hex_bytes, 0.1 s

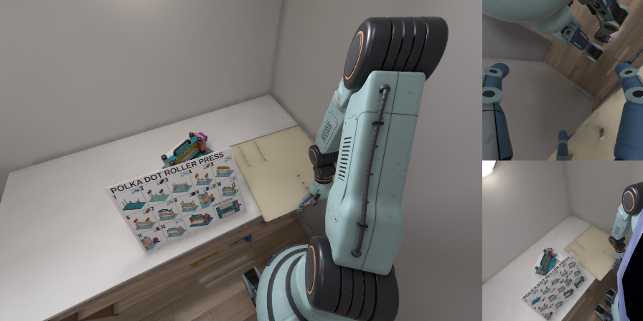R 317 700 259, 19 87 -45, -34 49 81, 142, tips 0 -92 141, 79 46 141, -79 46 141. Base. Head -26 54. Camera 732, 0 81 58, 100 0 0

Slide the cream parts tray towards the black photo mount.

7FF8687CC800800800000800800800800800800800800800800800800800800
